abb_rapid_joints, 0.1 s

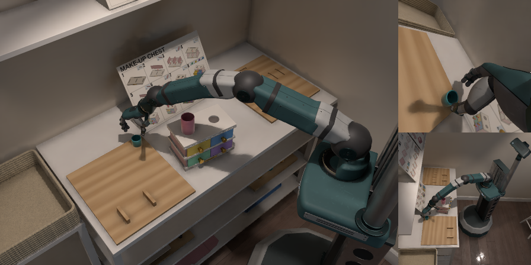R joints -2 67 54 22 -1, 821 44 872, 0 -2 -100, 100 6 0, 57, tips 15 11 124, 24 83 125, 6 83 126. Torso joints 653. Base. Camera 128 884 1980, 30 -62 -73, -90 -44 0
MoveAbsJ [-2.2,67.1,54.2,21.8,-1.4], vmax, fine, tool0;
g_MoveTo 57.3;
Set_thumb [15.4,10.6,124.0];
Set_index [23.6,82.9,125.4];
Set_middle [6.2,82.9,125.6];
Set_torso [653.0];
Set_base [0.0,0.0,0.0];

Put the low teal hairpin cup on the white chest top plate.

MoveAbsJ [-2.2,67.4,54.4,21.2,-1.5], vmax, fine, tool0;
g_MoveTo 57.4;
Set_thumb [15.5,10.3,124.1];
Set_index [23.5,83.1,125.4];
Set_middle [6.1,83.1,125.6];
